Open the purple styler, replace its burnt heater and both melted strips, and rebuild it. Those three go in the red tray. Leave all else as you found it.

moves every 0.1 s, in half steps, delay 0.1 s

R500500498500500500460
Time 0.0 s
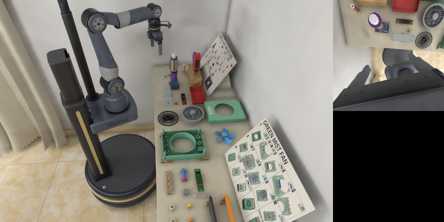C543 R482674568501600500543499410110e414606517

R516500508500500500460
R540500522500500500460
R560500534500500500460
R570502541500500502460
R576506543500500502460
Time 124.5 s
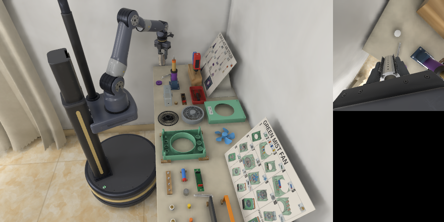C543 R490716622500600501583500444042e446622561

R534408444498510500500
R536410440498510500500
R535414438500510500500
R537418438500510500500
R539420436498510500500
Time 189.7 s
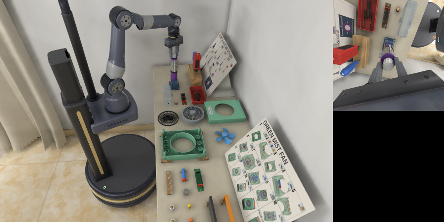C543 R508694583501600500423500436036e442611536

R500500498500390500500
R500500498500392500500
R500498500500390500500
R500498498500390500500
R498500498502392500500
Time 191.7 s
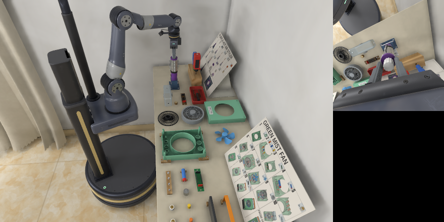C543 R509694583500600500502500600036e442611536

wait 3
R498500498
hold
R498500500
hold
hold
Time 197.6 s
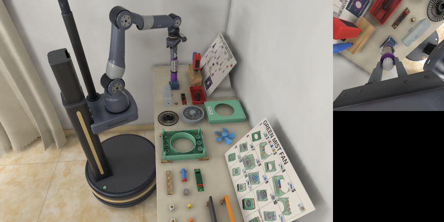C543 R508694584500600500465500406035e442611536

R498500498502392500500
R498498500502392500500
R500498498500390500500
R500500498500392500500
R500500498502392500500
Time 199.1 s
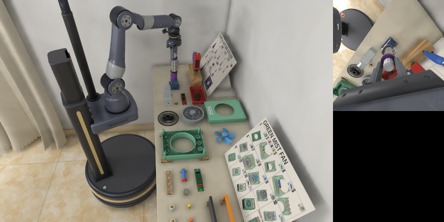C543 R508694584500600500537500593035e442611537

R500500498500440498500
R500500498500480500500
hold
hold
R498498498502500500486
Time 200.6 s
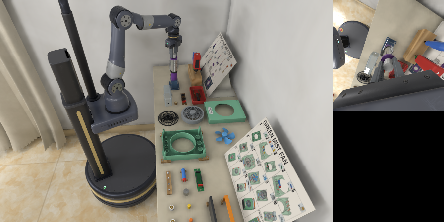C543 R508694584501600500576499565027e442611536

R498500496498608502500
R498500494498608502500
R498500494498608502500
R496500494498608502500
R496500494500606502500
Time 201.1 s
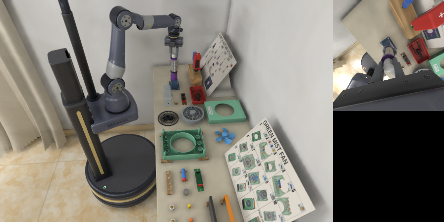C543 R509694584501600500594499467027e442611537

R496500496500608502500
R494500496500606502500
R494500496500606502500
R494500496500608502500
R494500496500610502500
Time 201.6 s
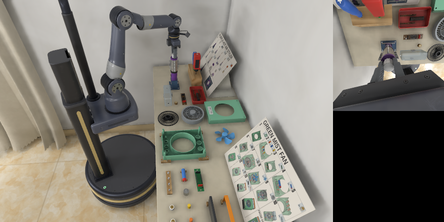C543 R509694584501600500520500402027e442611536

R494500498500608502500
R494500498500608502500
R494500498500608502500
R494500500500610502500
R494500500500610502500
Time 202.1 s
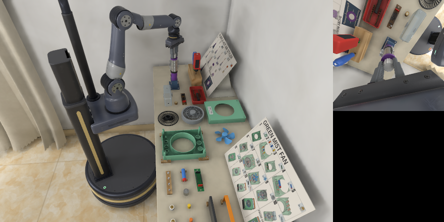C543 R509694583501600500427501432027e442611536

R496500500500608502500
R496500500500608502500
R496500500500610500500
R496500502500608500500
R498500502500600500500
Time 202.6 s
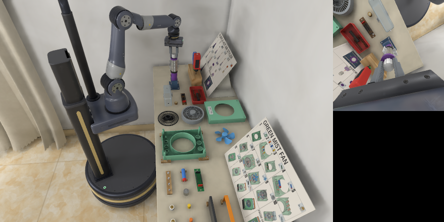C543 R509694583501600500404501529027e442611536

R498500500500564500500
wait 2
R498500500500500500500
hold
R498500500500500500510
R498500500500500500508
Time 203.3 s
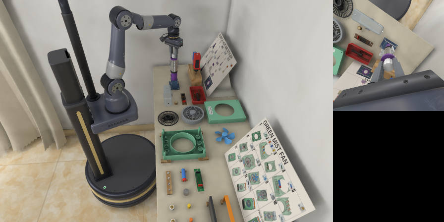C543 R508694583501600500422501563027e442611536

hold
hold
R500498498500492500500
R500498498502454500500
R500500500502414500500
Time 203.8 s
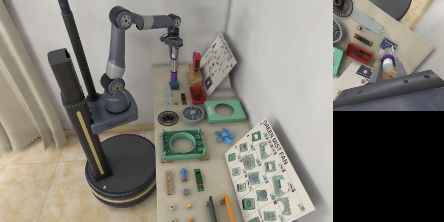C543 R508694584501600499421501561035e442611536

R500500498500394500500
R500498498500390500500
R500498498502392500500
R500500498502392500500
R500500498500392500500
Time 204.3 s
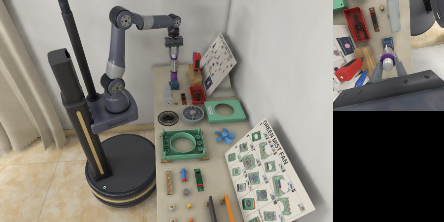C543 R508694584501600500404501472035e442611536

R500498500500394500500
R498498500500392500500
R498500498502392500500
R500500498502392500500
R500498498500392500500
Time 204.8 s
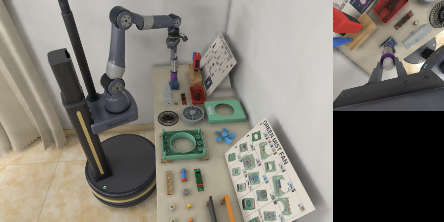C543 R508695584500600500476500403035e442611536

R500498498500392500500
R498500498500394500500
R498500498500392500500
R500498498502392500500
R500498498502392500500
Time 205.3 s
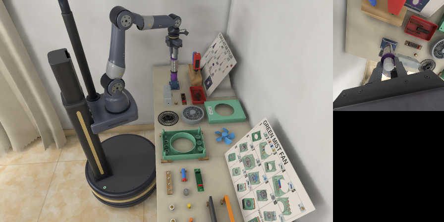C543 R508694584500600500571500429035e442611537

R500500498500394500500
R498500498500392500500
R500500498502392500500
R500498498502392500500
R500498498500392498500
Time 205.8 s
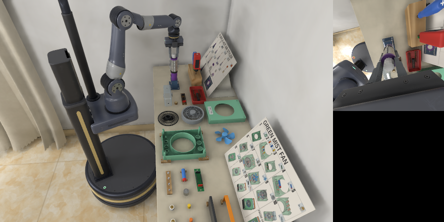C543 R508695584500600500597500525035e442611537

R498500498500390498500
R498500498500392500500
R500498500502390500500
R500498500502398500500
R500498498500438500500
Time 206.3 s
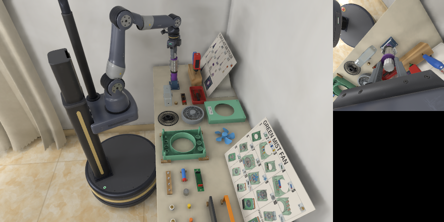C543 R508694584500600499528500596035e442611537

R500500498500480500500
hold
R498500498500500500500
R498498498500500500487
hold
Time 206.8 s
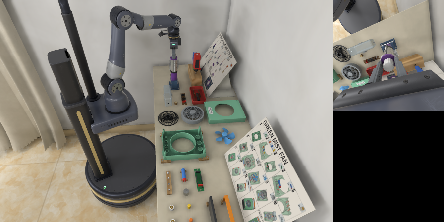C543 R508695584500600499500501600035e442611537

hold
hold
R500498498500508500500
R500498498500546500500
R500500498500586500500
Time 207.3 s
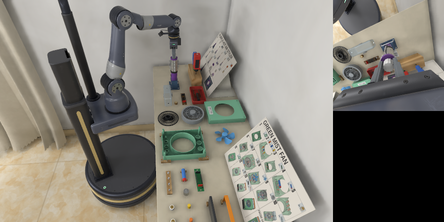C543 R508694584500600500508500600027e442611537

R500500498500604500500
R500500496498608500500
R500500496498608500500
R500500496498608500500
R498500496498608500500
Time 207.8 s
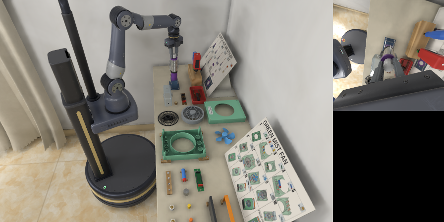C543 R508695584500600500588500548027e442611537

R498500494498610502500
R498500494498606502500
R496500494498610502500
R496500494500608502500
R496500494500608502500
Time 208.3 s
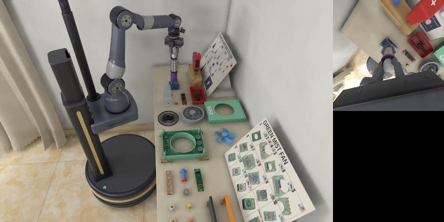C543 R509695584501600500586499449027e442611537

R494500496500608502500
R494500496500608502500
R494500496500608502500
R494500496500610502500
R494500498500610502500
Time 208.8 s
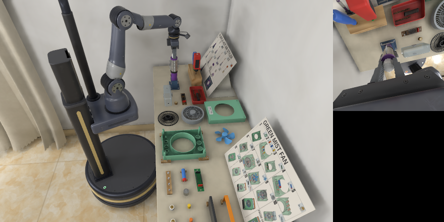C543 R509695584501600500499500400027e442611536

R494500498500606502500
R494500498500608502500
R494500500500608502500
R494500500500608502500
R496500500500608502500
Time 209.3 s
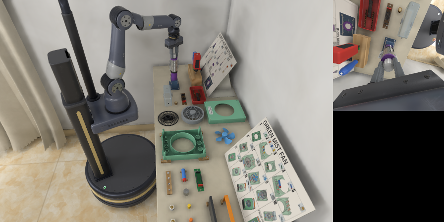C543 R509695583501600500414501450027e442611536

R496500500500606502500
R496500500500608502500
R496500502500610500500
R498500502500600500500
R498500500500564500500
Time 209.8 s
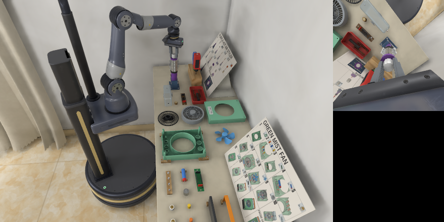C543 R508695583501600499412501548027e442611536

hold
hold
hold
R498500500500500500510
R498500500500500500508
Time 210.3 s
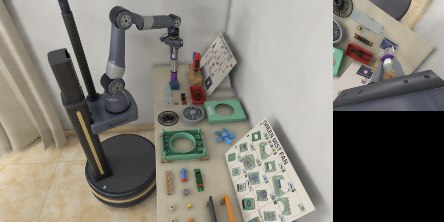C543 R508695583501600499422501563028e442611536

hold
hold
R500498498502476500500
R500498498502432500500
R500498498500402500500
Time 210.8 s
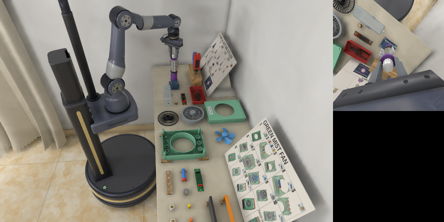C543 R508695584501600500414501551035e442611536

R500500500500392500500
R500500500500394500500
R500498498500390500500
R500498498500392500500
R500500498502394500500
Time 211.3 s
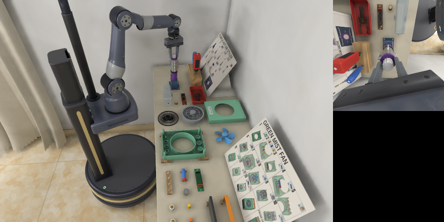C543 R508695584501600500412500452035e442611537

R498500498502394500500
R498498498500390500500
R500498498500394500500
R500500498500390500500
R500500498500392500500
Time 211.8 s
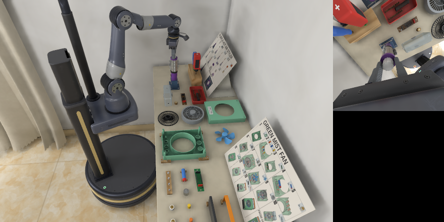C543 R508695584500600500495500400035e442611536

R500498500500392500500
R500498498500390500500
R498500498500392500500
R498500498502392500500
R500500498502390500500
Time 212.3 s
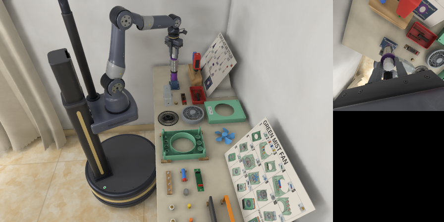C543 R508695584500600500583499445035e442611537

R500498498500392500500
R500498498500394500500
R500500498500392500500
R500500498500392500500
R498498500500392500500
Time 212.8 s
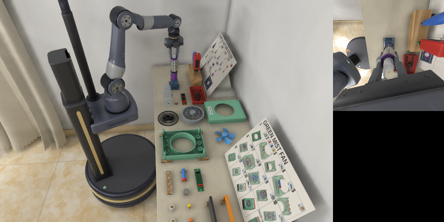C543 R508695583500600500590500543035e442611537

R498498498502392500500
R500500498502392500500
R500500498500392500500
R500498498500416498500
R498498498502460500500
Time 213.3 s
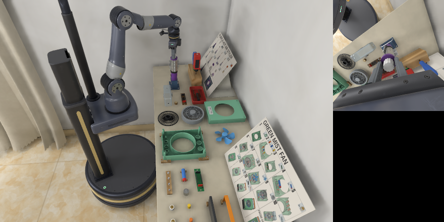C543 R508695584500600499512501599035e442612537

hold
R500500500500500500500
hold
R500498498500500500483
hold
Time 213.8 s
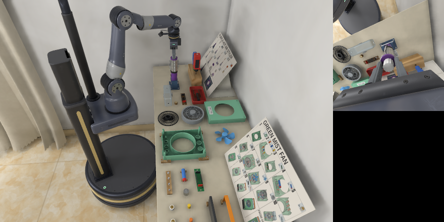C543 R508695584500600500502500600035e442611537

hold
hold
hold
hold
R498500498500524500500
R498500498500566500500
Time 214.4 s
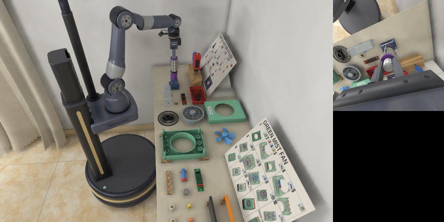C543 R508695584500600500504500600027e442611537

R498500498498594500500
R498500498498602500500
R498500496498602500500
R498500496498606500500
R498500496498604502500
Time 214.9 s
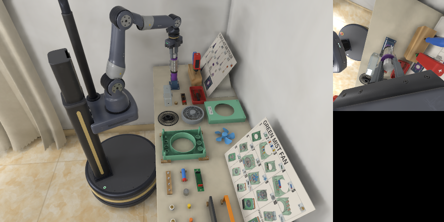C543 R509695584501600500581499559027e442611536

R498500496498602502500
R498500496498602502500
R496500496498602502500
R496500496498602502500
R496500496500604502500
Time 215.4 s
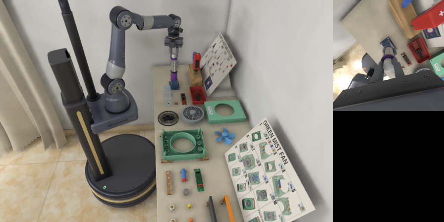C543 R509695584501600500594499466027e442611536

R496500496500606502500
R496500496500604504500
R496500496500602504500
R494500498500604502500
R494500498500602502500
